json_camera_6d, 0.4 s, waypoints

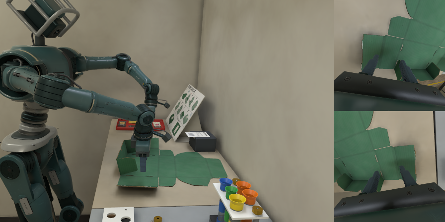R -86 193 1066, -4 86 50, -1 50 -87, 56. L -87 99 1440, -5 100 -3, 3 -2 -100, 59. Base. Camera 1403, 5 -97 -24
{"right": {"position": [-0.086, 0.193, 1.066], "rotation": [0.999, 0.036, 0.014, -0.006, 0.501, -0.865], "gripper": 0.056}, "left": {"position": [-0.087, 0.099, 1.440], "rotation": [0.998, 0.052, 0.024, 0.025, -0.024, -0.999], "gripper": 0.059}, "base": [0.000, 0.000, 0.000]}

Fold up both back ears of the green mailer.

{"right": {"position": [-0.009, 0.215, 1.094], "rotation": [0.999, 0.039, 0.018, 0.004, 0.333, -0.943], "gripper": 0.056}, "left": {"position": [-0.009, 0.161, 1.426], "rotation": [0.998, 0.051, 0.030, 0.021, 0.165, -0.986], "gripper": 0.055}, "base": [0.000, 0.000, 0.000]}
